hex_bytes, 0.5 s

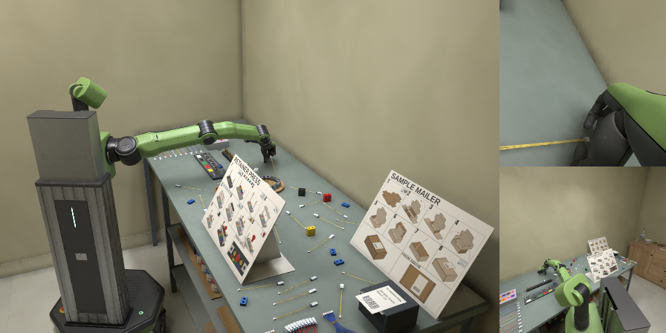R 83 906 2106, 9 100 4, 30 -6 95, 14, tips 17 27 106, 17 67 108, 6 44 74, -10 40 66. Base. Camera 913, 0 41 91, 100 1 0

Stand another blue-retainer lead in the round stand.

80C7F18878127E0829DB5800800800800800800800800800800800800800800800
